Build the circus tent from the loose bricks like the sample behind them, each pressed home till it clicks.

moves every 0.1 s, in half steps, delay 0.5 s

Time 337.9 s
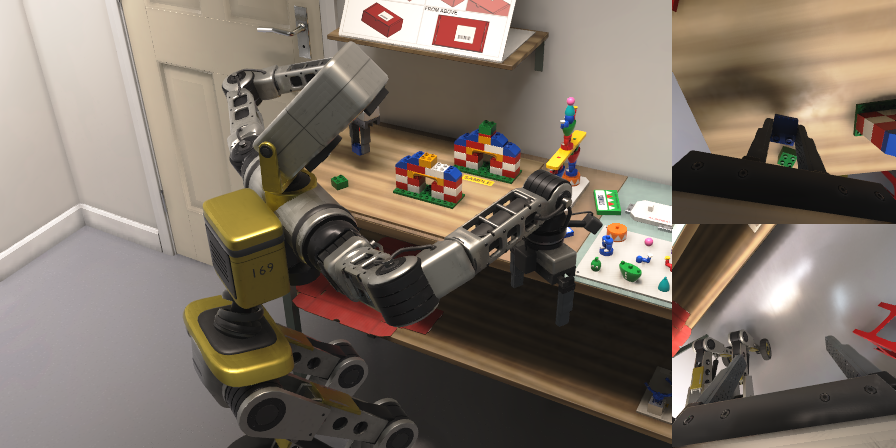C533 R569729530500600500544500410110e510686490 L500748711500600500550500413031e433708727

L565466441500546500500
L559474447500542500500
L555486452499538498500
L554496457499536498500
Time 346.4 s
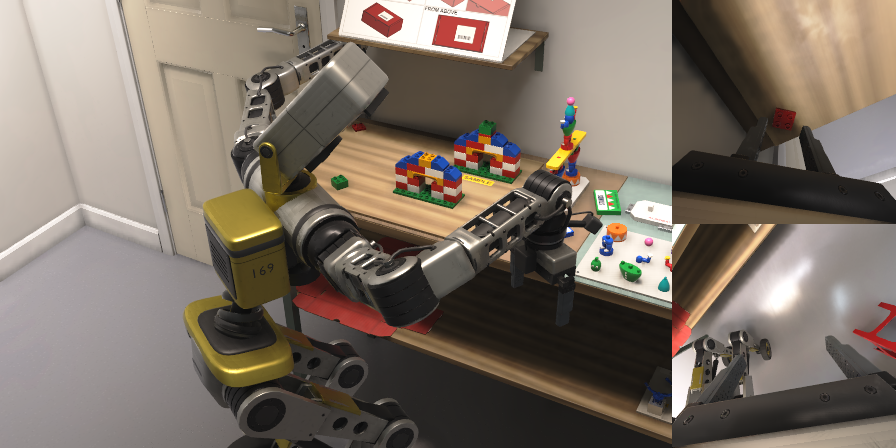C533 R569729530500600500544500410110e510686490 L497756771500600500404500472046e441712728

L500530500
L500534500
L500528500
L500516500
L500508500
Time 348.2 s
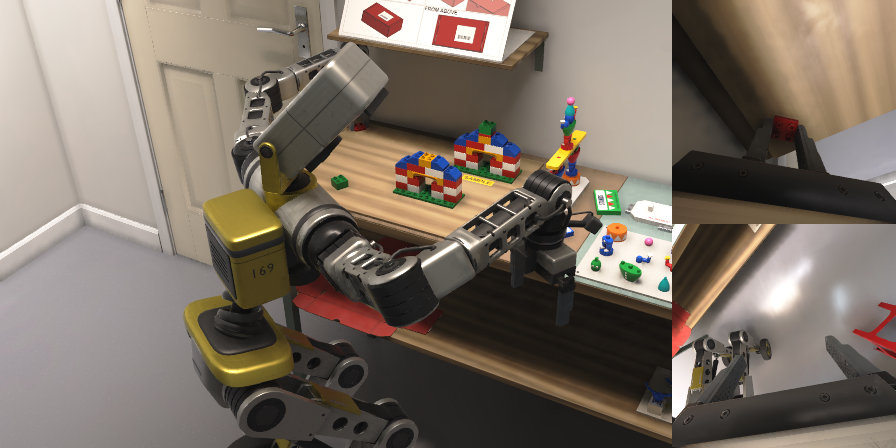C533 R569729530500600500544500410110e510686490 L497763770500600500404500471031e439715728

L494490391497476499500
L497488392497474499500
L501484391498472501500
L508480391498470501500e510488501
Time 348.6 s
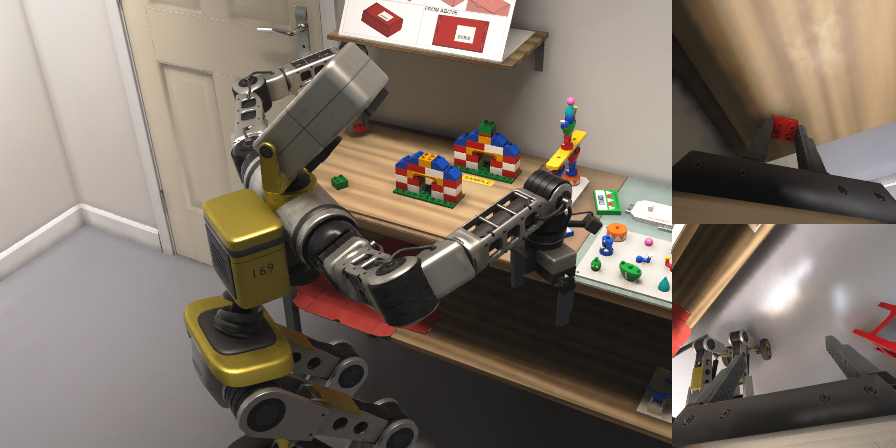C533 R569729530500600500545500410110e510686490 L496758755500600501408501460031e429715727

L525470400497468499500e535476504
L541460411497470499500
L553456418498478501500
L559454421498488501500
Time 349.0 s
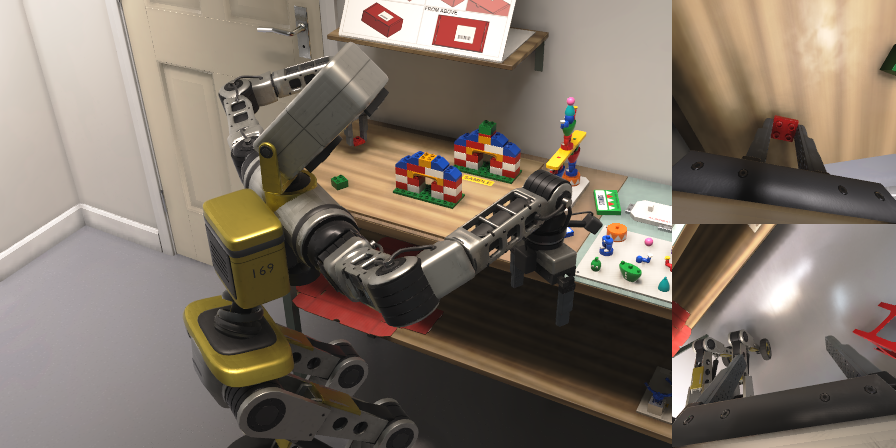C533 R569729530500600500544500410110e510686490 L495756731500600501417501444031e425715726

L566452424500492500500
L568454427500494500500
L570458431499494498500e589456476
L574464433499494498500
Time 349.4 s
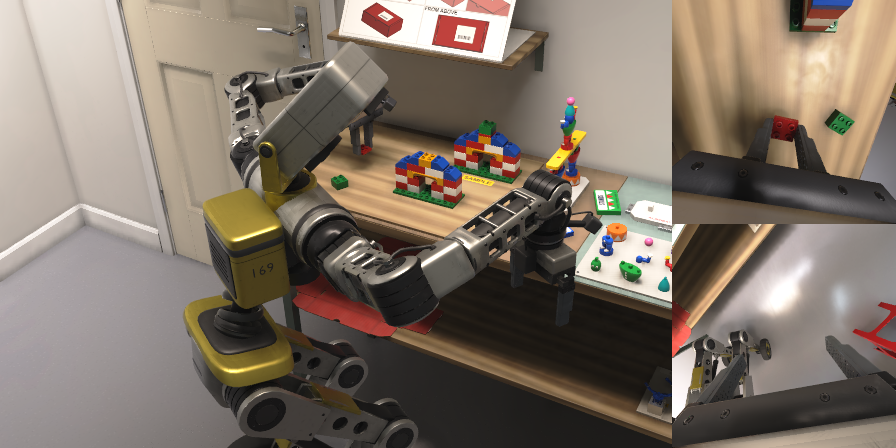C533 R569729530500600500544500410110e510686490 L502748710500600500432500427031e436710727

L579476437500490500500
L578490447500488500500
L560504463499490498500
L537512480499494498500
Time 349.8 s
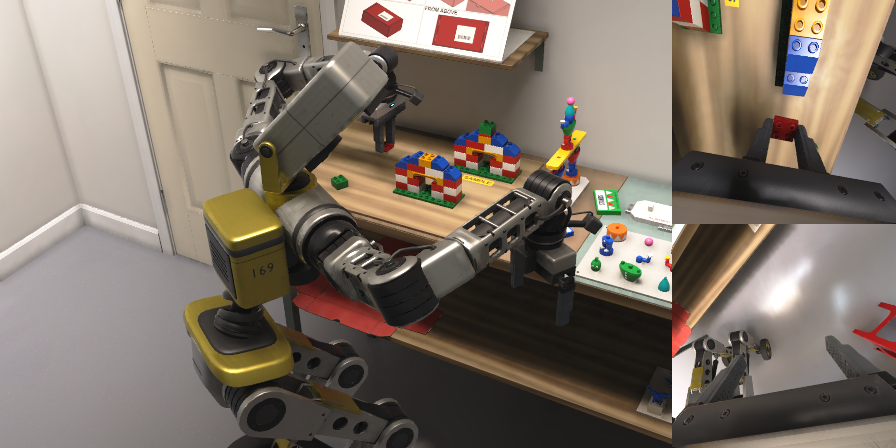C533 R569729530500600500545500410110e510686490 L518737692500600500437500422031e457701724

L516510492
L506504499500498500500
hold
hold
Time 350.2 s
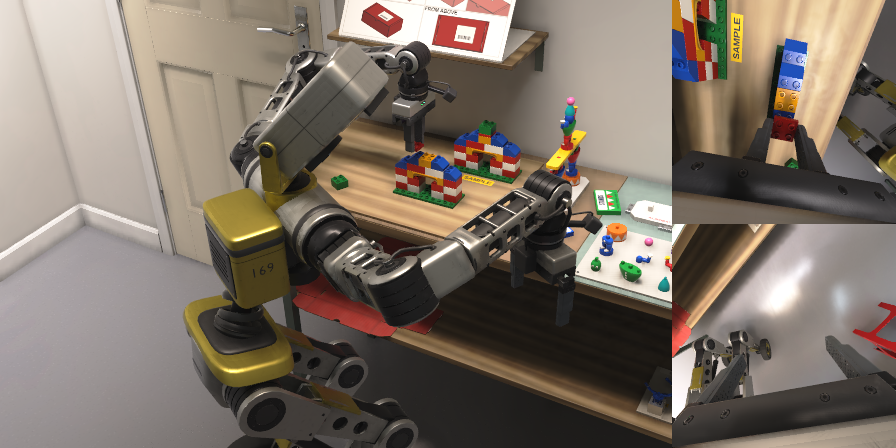C533 R569729530500600500544500410110e510686490 L533734681499600500442500418031e474696716

hold
hold
hold
L500508500
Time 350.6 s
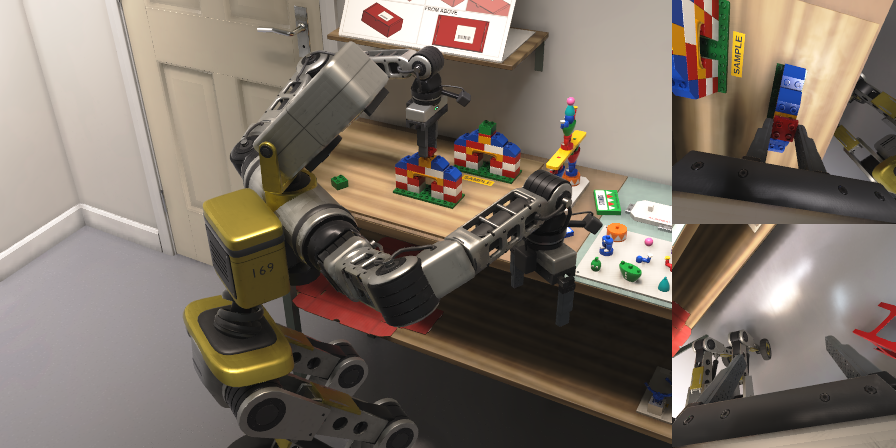C533 R569729530500600500544500410110e510686490 L536735679500600500445500417031e476697715

L502514499
L500512500
L497506502
L498506501
L500508500500502500500
L500506500
L500502500500500500510
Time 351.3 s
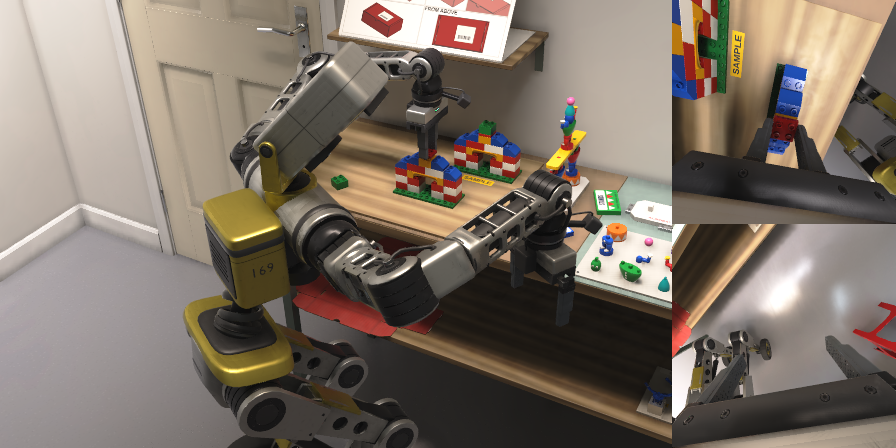C533 R569729530500600500545500410110e510686490 L536737679499600500445500417031e476698715

hold
hold
hold
L500496500
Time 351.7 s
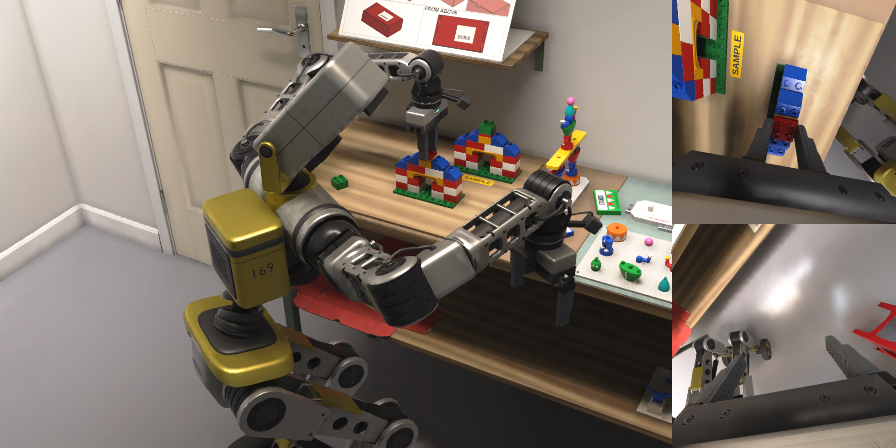C533 R569729530500600500545500410110e510686490 L536737679500600500444500417031e476698716

L500482500
L500470500
L500478500
hold
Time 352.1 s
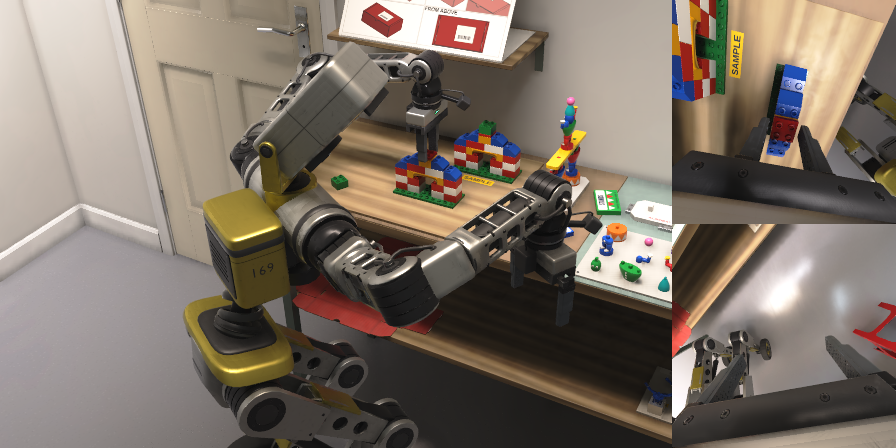C533 R569729530500600500545500410110e510686490 L536738679500600500444500417041e476698716

hold
L500500500500500500460
hold
hold
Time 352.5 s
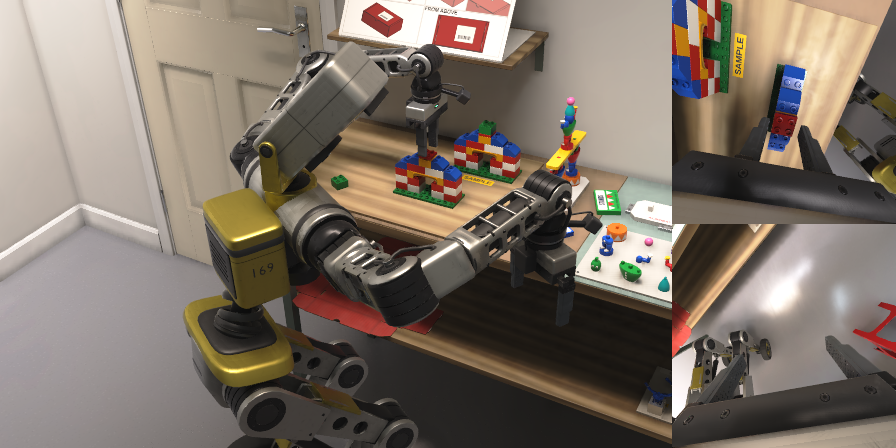C533 R569729530500600500544500410110e510686490 L536733679500600500444500417041e476696715

hold
L500502500
L500512500
L498522501
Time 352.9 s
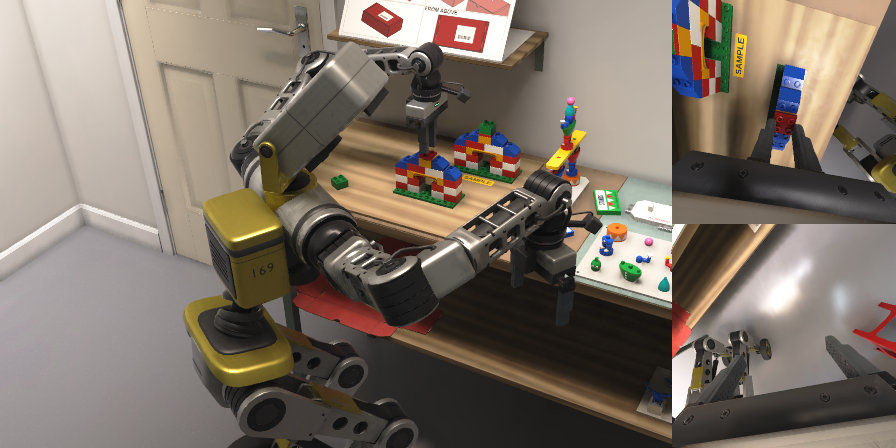C533 R569729530500600500544500410110e510686490 L536733679500600500444500417000e476696715

L498526501
L500528500
hold
L500522500
L500508500
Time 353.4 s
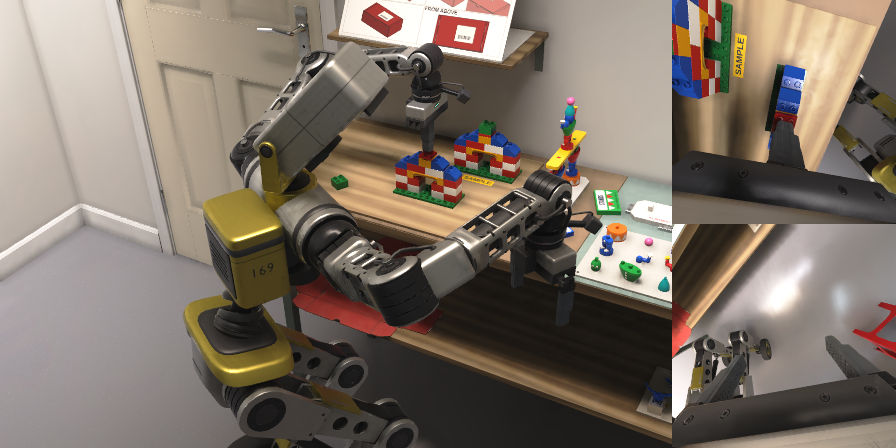C533 R569729530500600500544500410110e510686490 L536735679500600500444500417000e476697715

L500492500
L500488500
hold
hold
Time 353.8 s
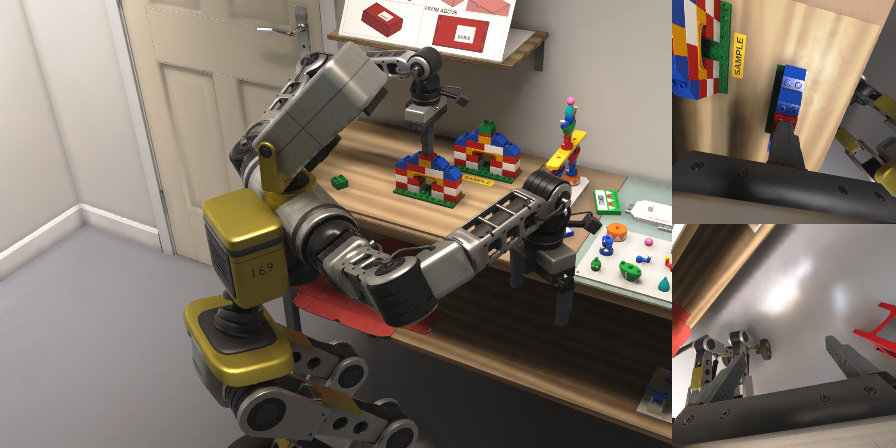C533 R569729530500600500545500410110e510686490 L536736679501600500444501417000e475697716

hold
L488492503500494500540
L472488508500486500540
L451500516500472500540
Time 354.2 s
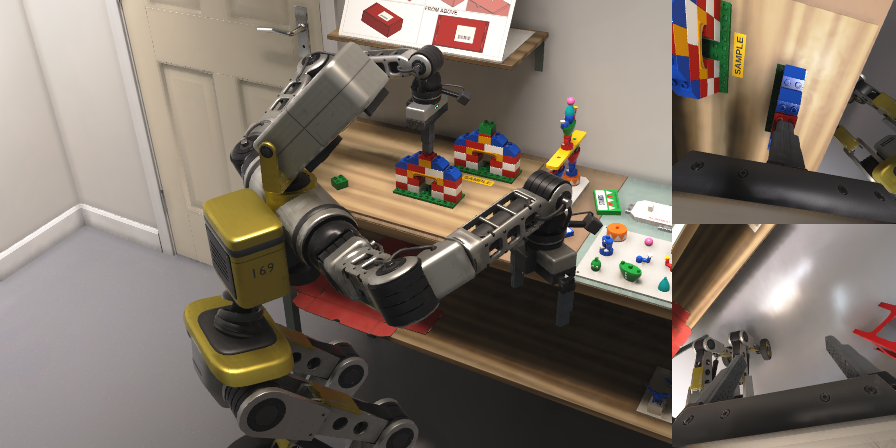C533 R569729530500600500545500410110e510686490 L536734679500600500444500417000e476697715

L432520523500460500510e435506531
L416532528500452500500e418512534
L409538528501448502500
L409540528498448501500
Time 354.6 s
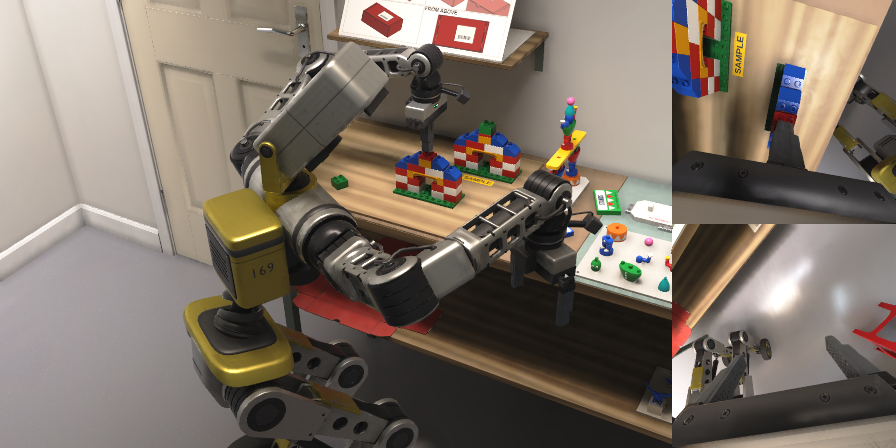C533 R569729530500600500544500410110e510686490 L534733680500600500447500415021e473696716

L412540529498448501500
L410538530501448502500
L412538529501450502500
L415538526500452500500
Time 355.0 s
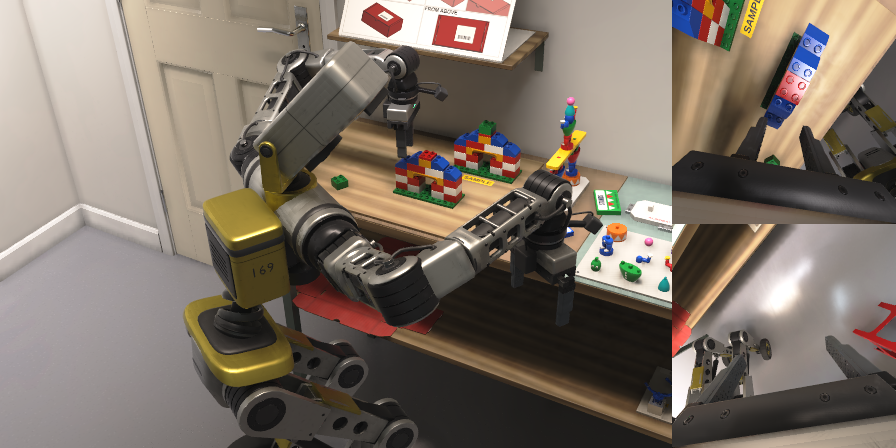C533 R569729530500600500545500410110e510686490 L516739686501600500481500402046e456699724

L423538524498456501500
L445532518499468503500
L469526510501482502500
L486514504501492502500
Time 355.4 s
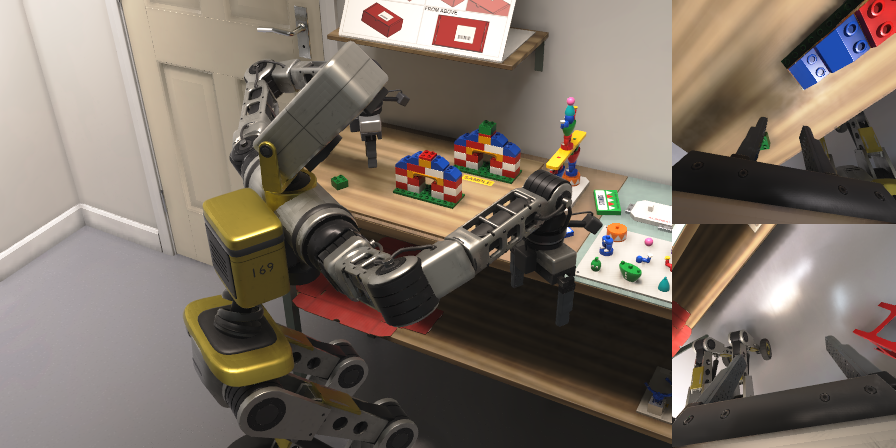C533 R569729530500600500545500410110e510686490 L499747691500600500515500401046e434707727

hold
L500500500500500500500
hold
hold
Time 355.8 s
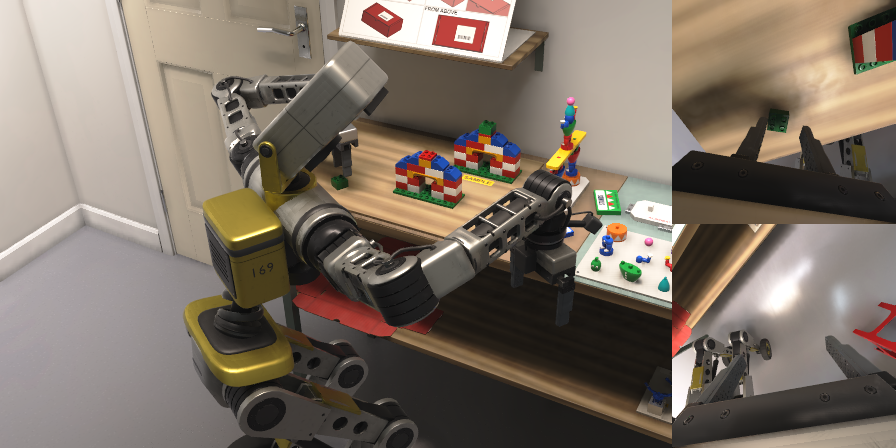C533 R569729530500600500544500410110e510686490 L484754696500600500543500410046e419714725

L501516502
L501532502
L500534500
L502526499
L502516499
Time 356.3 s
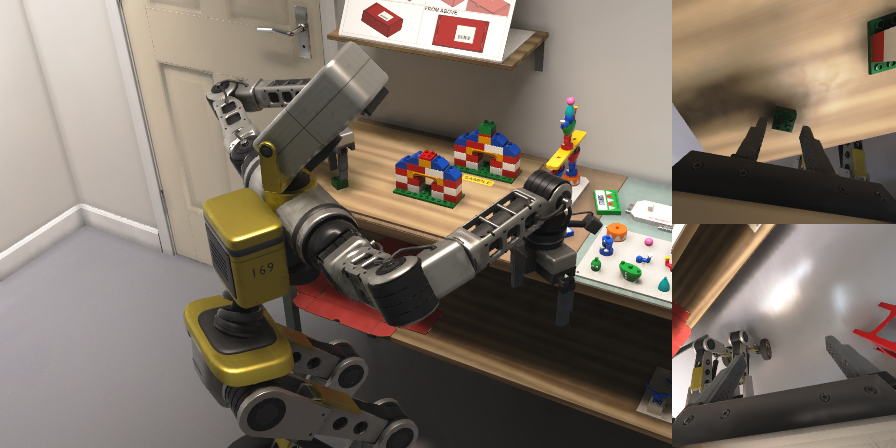C533 R569729530500600500545500410110e510686490 L483755696500600500545500411046e418715724

L500508500500500500460
L500502500500500500460
L500500500500500500464
hold
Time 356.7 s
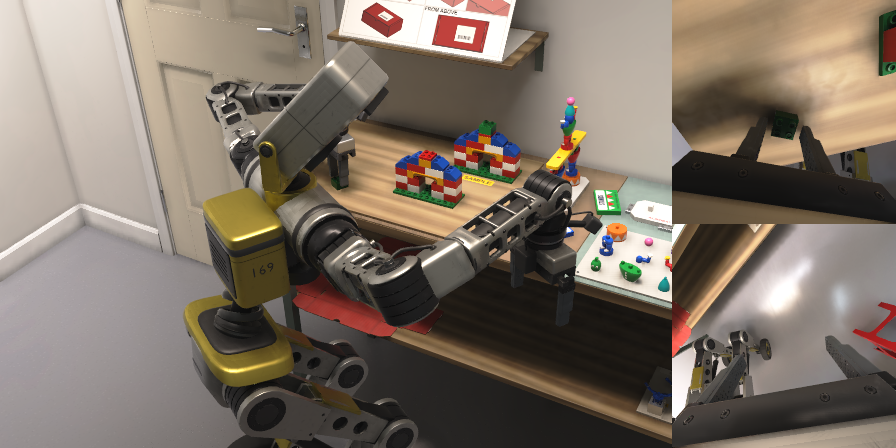C533 R569729530500600500545500410110e510686490 L483761696500600500545500411046e418716724

L500496500
L500480500
L504460500500502500500
L524442492500512500500
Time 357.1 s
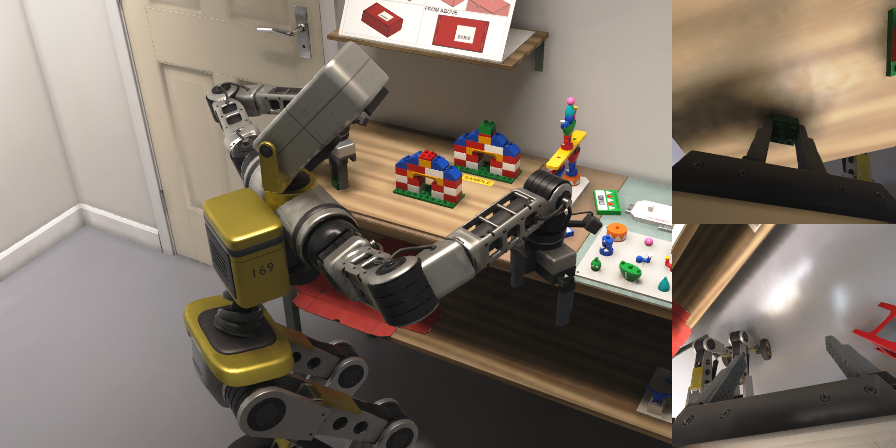C533 R569729530500600500544500410110e510686490 L483763696500600500545500411031e418716724

L545436486500526500500
L567442480500538500500e585454511
L580452474500546500500e593450506
L586458472500550500500
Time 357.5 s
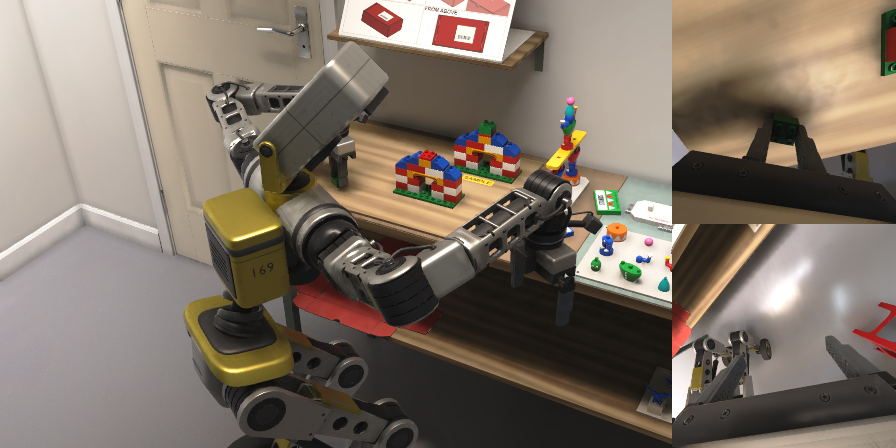C533 R569729530500600500545500410110e510686490 L484757696500600500543500410031e418715724

L586460472500550500500
L586460472499550498500
L588458471499550498500
L586458472500550500500
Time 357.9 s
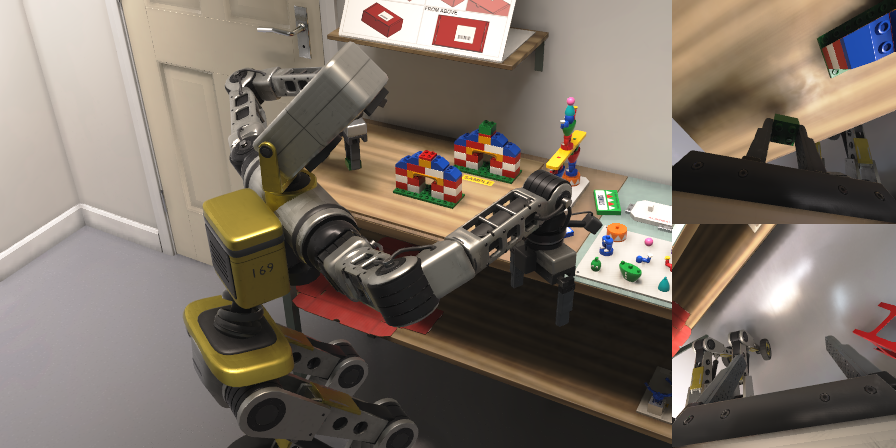C533 R569729530500600500545500410110e510686490 L497746692500600500519500402031e436706727

L585462474502548499500
L577472476501544497500
L565486479499538498500
L541506486499524498500
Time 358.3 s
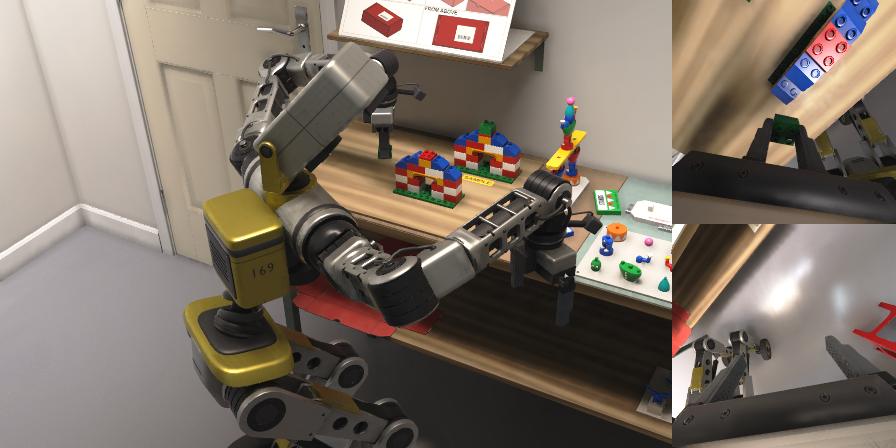C533 R569729530500600500544500410110e510686490 L517736686500600500480499402031e458699723

L520520495500512500500e512498493
L506516499e502500499
hold
hold
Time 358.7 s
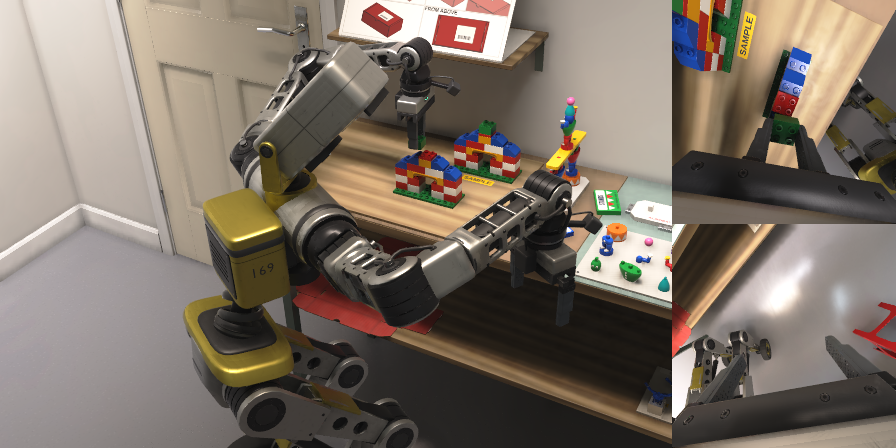C533 R569729530500600500544500410110e510686490 L535730680500600500447499415031e474695716

hold
hold
hold
hold
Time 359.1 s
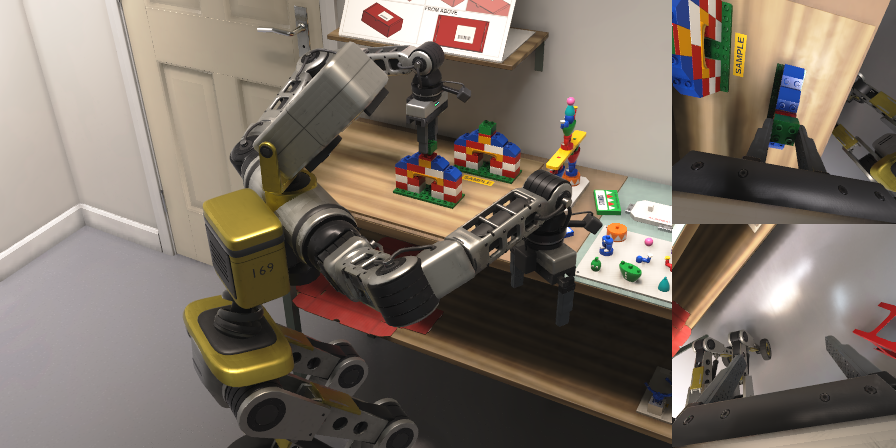C533 R569729530500600500544500410110e510686490 L536733679500600500444500417031e476695715

L501506502
L503512501
L498512501
L497506502
L498506501
L500508500500500500500
L502504499
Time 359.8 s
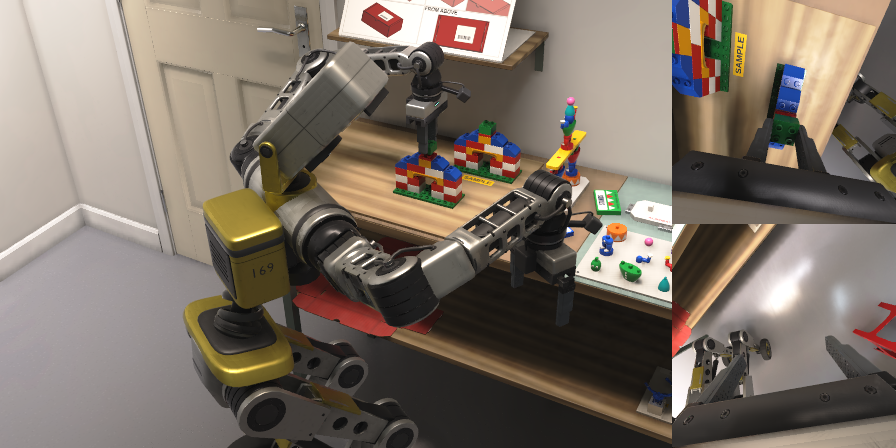C533 R569729530500600500544500410110e510686490 L536734679500600500445500417031e476696715

L502502499500500500510
hold
hold
hold
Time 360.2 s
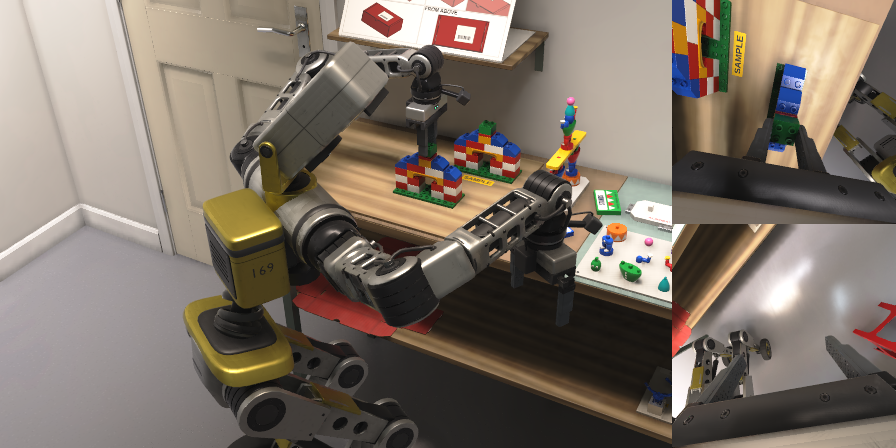C533 R569729530500600500544500410110e510686490 L536735680500600500445500417031e475696715

L500494500
L500472500
L500454500e500470488
L499466498e496472490
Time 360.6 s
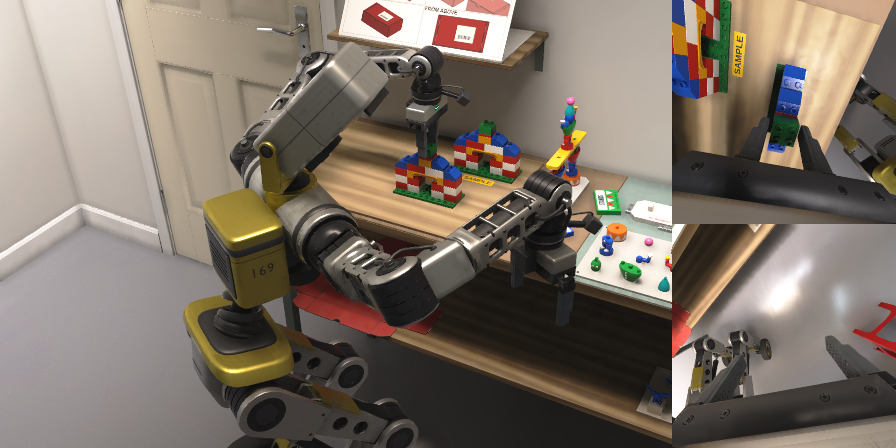C533 R569729530500600500545500410110e510686490 L536735679500600500445500417041e476697715

hold
hold
L501500502500500500460
hold
hold
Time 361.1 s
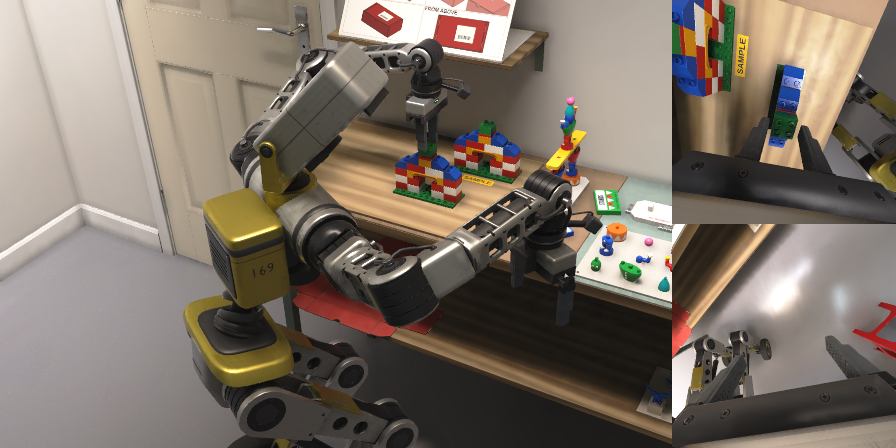C533 R569729530500600500544500410110e510686490 L536729679500600500445500417041e475692714

hold
L500502500
L500512500
L500522500
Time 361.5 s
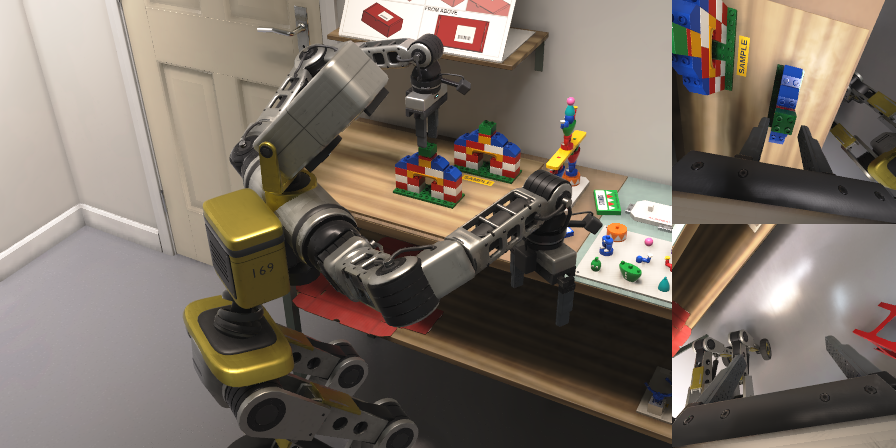C533 R569729530500600500545500410110e510686490 L536728679500600500445500417022e475692714

L500526500
L500526500
L500524500
L500522500
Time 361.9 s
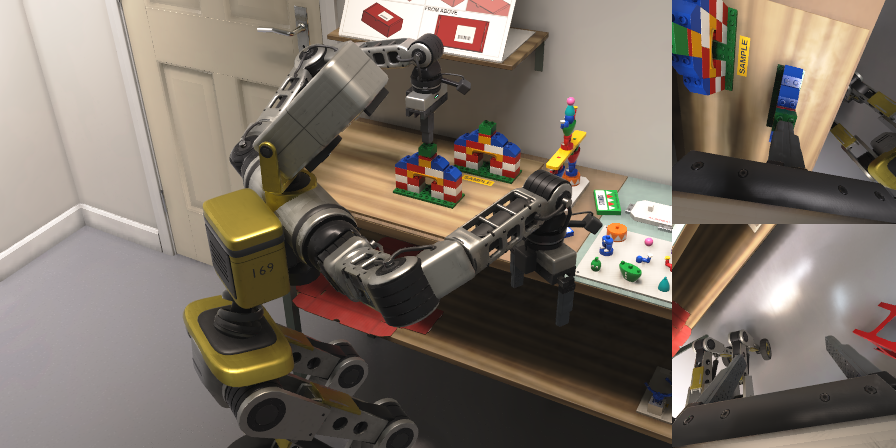C533 R569729530500600500544500410110e510686490 L536729679500600500444500417000e475692714

L500506500
L500490500
L500488500
hold
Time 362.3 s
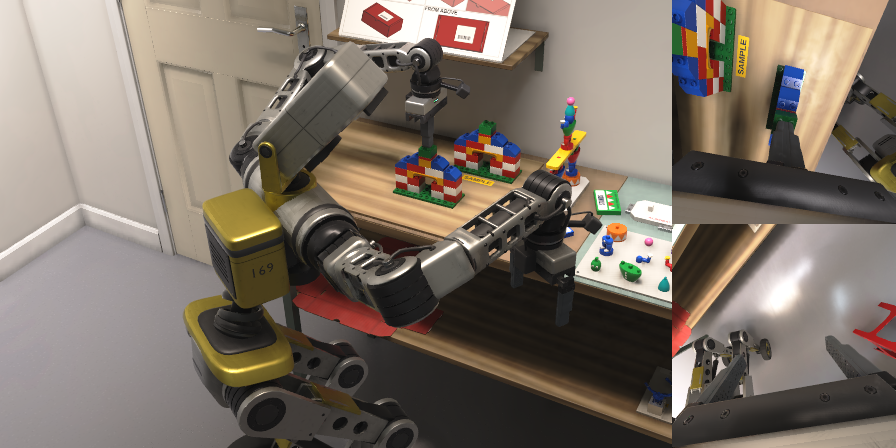C533 R569729530500600500544500410110e510686490 L536731679501600500445501417000e475693714

L500498500
L500498500
hold
hold
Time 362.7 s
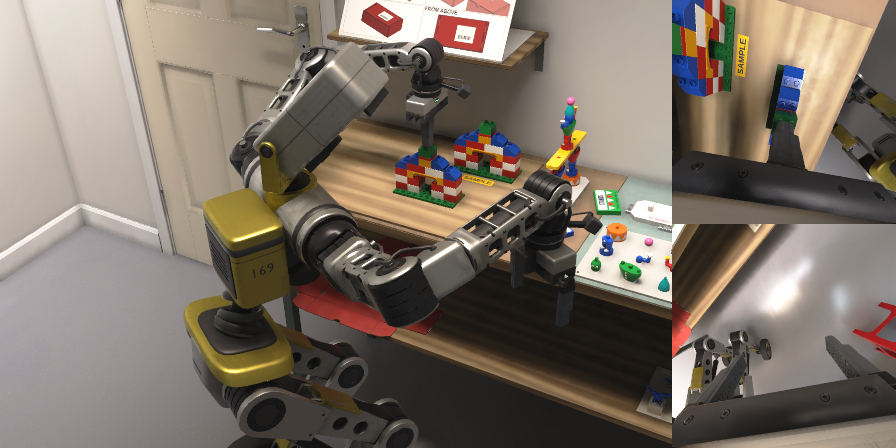C533 R569729530500600500545500410110e510686490 L536730679500600500445500417000e475693714

L491494485500500500540
L477486467500500500540
L465478447500500500540
L456474433500500500540
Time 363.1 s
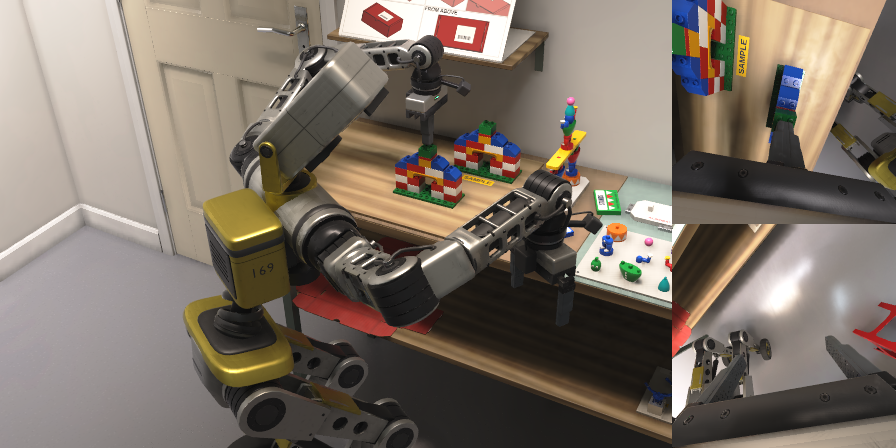C533 R569729530500600500544500410110e510686490 L536729679500600500445500417000e475693714

L451470424500500500535
L450470423
L452472426e504464476
L456474433
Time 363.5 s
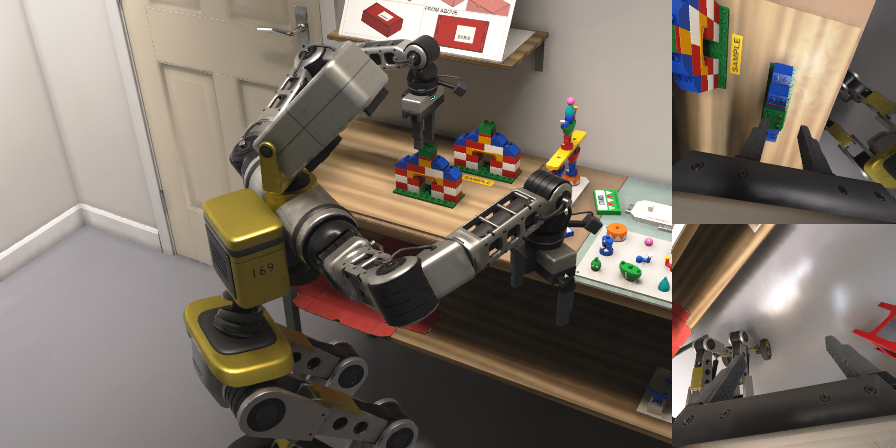C533 R569729530500600500544500410110e510686490 L530726671500600500445500417068e475691713

L467480450
L477488467
L491494485
L497498495
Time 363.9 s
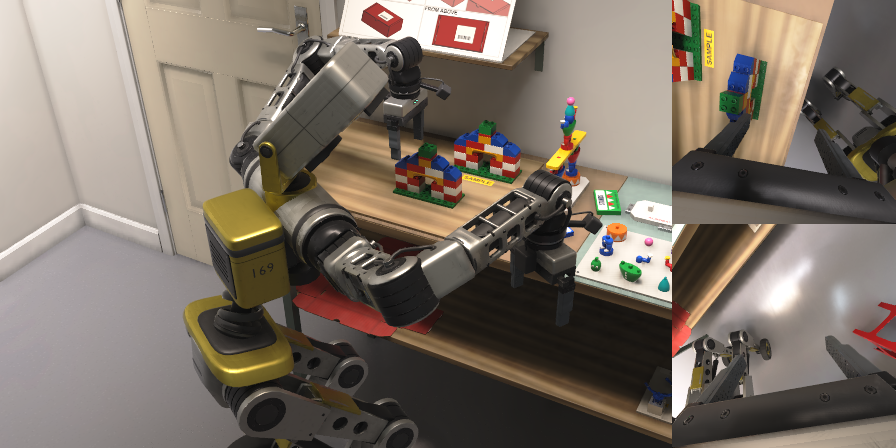C533 R569729530500600500544500410110e510686490 L520719654501600500445501417090e476684709

hold
hold
hold
hold
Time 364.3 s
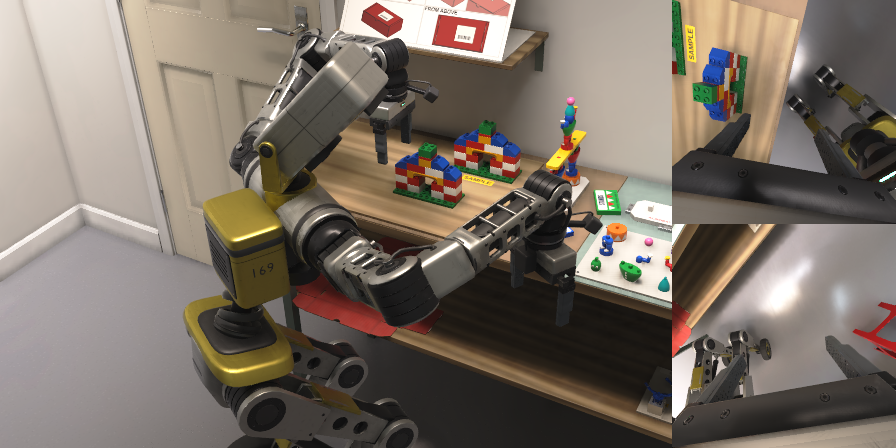C533 R569729530500600500544500410110e510686490 L516717648501600500445500417090e476680706

hold
hold
hold
hold
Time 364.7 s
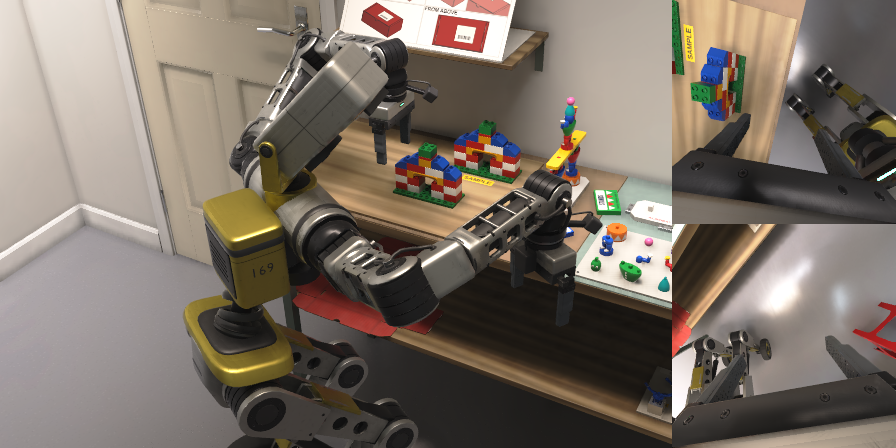C533 R569729530500600500545500410110e510686490 L515717648500600500445500417090e476680706

hold
hold
hold
hold
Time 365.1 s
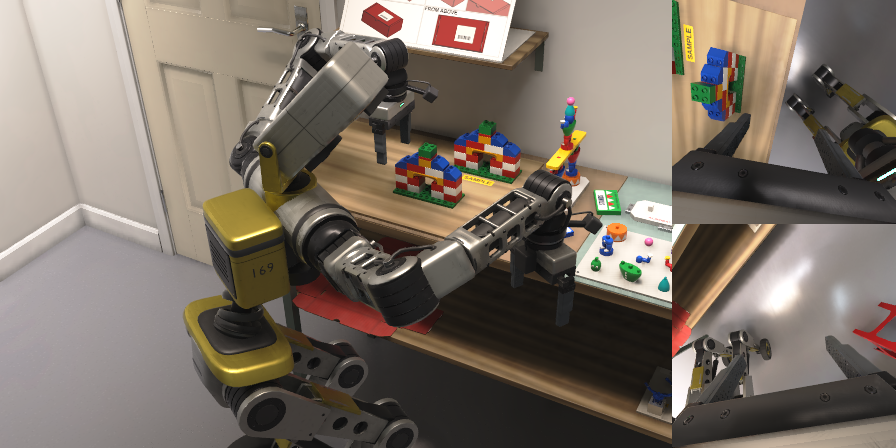C533 R569729530500600500545500410110e510686490 L515717648500600500445500417090e476680706

done
